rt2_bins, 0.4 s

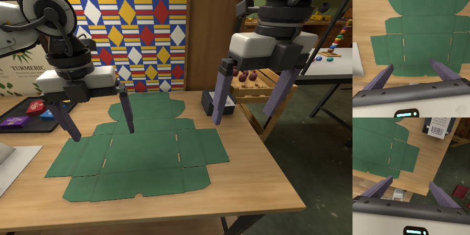R 374 -231 973, 0 0 -100, 0 -100 0, 128. L 456 112 908, 0 0 -100, 0 -100 0, 128. Base. Camera 152 -18 1184, 75 -17 -64, -22 -98 0

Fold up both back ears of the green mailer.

0 143 134 121 128 128 126 30 143 134 125 126 128 124 42 128 128 128
